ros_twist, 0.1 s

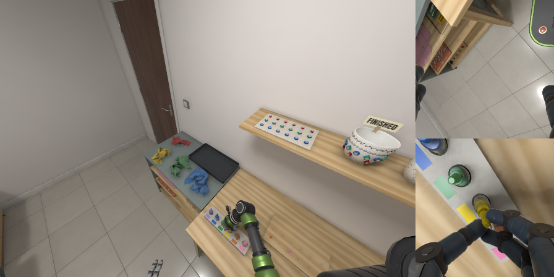R 401 -158 887, 5 -9 -99, 28 -96 10, 0, tips 0 -7 145, 12 10 147, -12 2 144. L 166 212 1011, 48 -5 -88, -87 8 -48, 126, tips 0 75 145, 12 -74 147, -12 -74 147. Base. Camera 115 -3 1845, 76 -3 -65, -4 -100 0

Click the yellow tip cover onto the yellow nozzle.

right_twist: {linear: {x: -0.003, y: 0.006, z: -0.041}, angular: {x: 0.00, y: 0.00, z: 0.00}}
right_gripper: {position: 0.000}
right_thumb: {thumb_x: 0.000, thumb_y: 0.000, thumb_z: 0.000}
right_index: {index_x: 0.000, index_y: 0.000, index_z: 0.000}
right_middle: {middle_x: 0.000, middle_y: 0.000, middle_z: 0.000}
left_twist: {linear: {x: 0.000, y: 0.000, z: 0.000}, angular: {x: 0.00, y: 0.00, z: 0.00}}
left_gripper: {position: 0.126}
left_thumb: {thumb_x: 0.000, thumb_y: 0.000, thumb_z: 0.000}
left_index: {index_x: 0.000, index_y: 0.000, index_z: 0.000}
left_middle: {middle_x: 0.000, middle_y: 0.000, middle_z: 0.000}
cmd_vel: {linear: {x: 0.000, y: 0.000}, angular: {z: 0.00}}
